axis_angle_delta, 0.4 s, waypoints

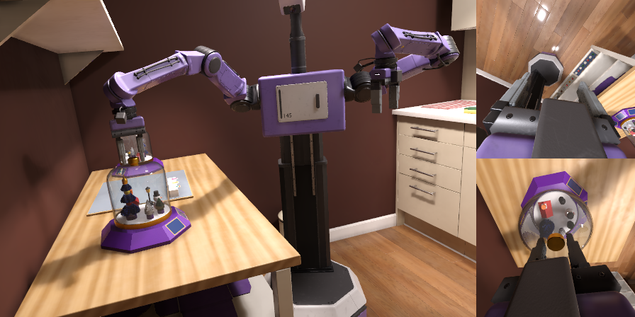R 561 -540 241, 1 0 -100, -47 88 0, 43. L 362 249 303, 0 0 -100, 71 -71 0, 94. Base. Camera 1511 -90 459, -96 -13 -24, -11 99 -10

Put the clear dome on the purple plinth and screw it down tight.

right position: -0.1 0.0 -0.1; rotation: -0.01 0.06 1.00 3.8; gripper: 4.8
left position: 0.0 0.0 0.0
base: 0.0 0.0 0.0
